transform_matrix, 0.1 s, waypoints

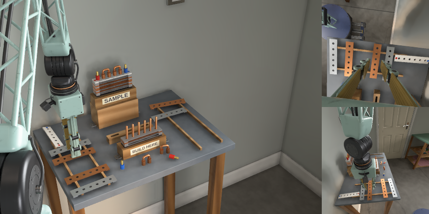R 628 -304 854, 0 0 -100, 100 -2 0, 44. Base. Camera -597 18 1795, 74 -41 -53, -49 -87 -1
matrix: 0.018 1.000 0.001 0.628 1.000 -0.018 -0.001 -0.304 -0.001 0.001 -1.000 0.854; gripper: 0.044
base: 0.000 0.000 0.000

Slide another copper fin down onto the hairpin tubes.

matrix: 0.018 1.000 0.001 0.627 1.000 -0.018 0.000 -0.304 0.000 0.001 -1.000 0.838
